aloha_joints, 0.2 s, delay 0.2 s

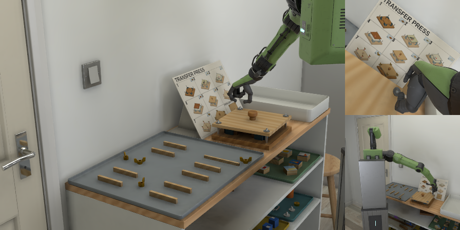R joints -48 66 48 18 95, 148 -726 96, 1 -1 -100, 80 -60 2, 18, tips 17 24 106, 17 70 108, 6 44 74, -10 40 66. Torso joints 910. Base. Camera 631 1408 766, -8 -95 -31, -100 9 -2
[-0.837, 1.155, 0.842, 0.315, 1.653, 0.18, 0.017, 0.024, 0.106, 0.017, 0.070, 0.108, 0.006, 0.044, 0.074, -0.010, 0.040, 0.066, 0.910, 0.000, 0.000, 0.000]

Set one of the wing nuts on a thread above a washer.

[-0.886, 1.205, 0.808, 0.451, 1.629, 0.18, 0.016, 0.024, 0.107, 0.017, 0.070, 0.108, 0.006, 0.044, 0.074, -0.010, 0.041, 0.065, 0.910, 0.000, 0.000, 0.000]
